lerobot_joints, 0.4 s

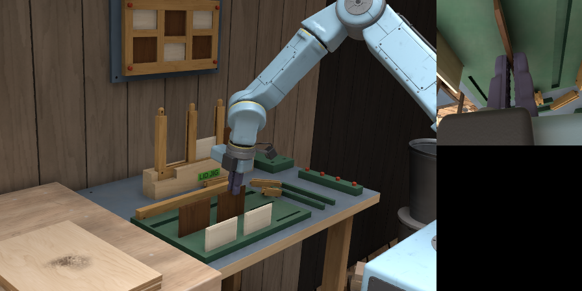R joints 7 47 34 106 -60 41 -44, 571 139 76, 13 0 -99, 99 0 13, 5. Torso joints 587. Base. Camera -202 987 511, 67 -68 -28, -70 -71 5
{"j1.pos": 7.3, "j2.pos": 46.9, "j3.pos": 33.7, "j4.pos": 105.7, "j5.pos": -59.7, "j6.pos": 41.0, "j7.pos": -43.5, "grip.pos": 7, "t1.pos": 587.3, "forward.pos": 0.0, "left.pos": 0.0, "turn_left.pos": 0.0}

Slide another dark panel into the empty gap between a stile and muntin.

{"j1.pos": 9.6, "j2.pos": 45.3, "j3.pos": 37.0, "j4.pos": 103.9, "j5.pos": -59.5, "j6.pos": 45.4, "j7.pos": -47.0, "grip.pos": 0, "t1.pos": 588.4, "forward.pos": 0.0, "left.pos": -0.1, "turn_left.pos": 0.0}
